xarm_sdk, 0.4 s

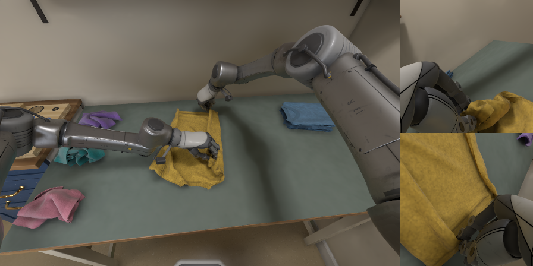R 813 -51 836, 45 -31 -84, 0 94 -34, 0, tips 21 60 129, 28 65 138, 6 46 130, -11 51 131. L 505 -36 833, 4 -43 -90, -9 90 -43, 0, tips 18 -48 131, 23 -64 135, 6 -60 134, -12 -58 132. Base. Head 0 46. Camera 137 2 1347, 69 0 -72, 0 -100 0
right.set_servo_cartesian([813.3, -51.4, 835.8, -157.7, 25.3, -170.1])
right.set_gripper_position(0)
right.move_thumb(20.5, 59.8, 129.0)
right.move_index(28.3, 65.5, 137.8)
right.move_middle(5.6, 46.2, 130.1)
right.move_ring(-11.1, 51.3, 131.5)
left.set_servo_cartesian([505.1, -36.3, 832.6, -154.4, 0.0, -174.2])
left.set_gripper_position(0)
left.move_thumb(18.4, -48.1, 131.3)
left.move_index(23.1, -63.7, 135.2)
left.move_middle(6.2, -60.5, 133.9)
left.move_ring(-11.5, -57.5, 131.7)
base.move(0.0, 0.0, 0.0)
head.move(0.1, 45.9)

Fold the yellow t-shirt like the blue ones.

right.set_servo_cartesian([814.1, -36.2, 815.8, -154.5, 25.0, -168.8])
right.move_thumb(22.7, 81.0, 115.6)
right.move_index(20.4, 34.9, 124.7)
right.move_middle(5.6, 46.0, 129.3)
right.move_ring(-11.1, 51.8, 131.5)
left.set_servo_cartesian([505.2, -23.6, 815.3, -151.3, -0.2, -174.3])
left.move_thumb(21.3, -76.6, 115.4)
left.move_index(21.4, -41.0, 124.9)
left.move_middle(5.9, -52.0, 129.8)
left.move_ring(-11.5, -58.0, 131.7)
base.move(-0.2, 0.1, 0.0)
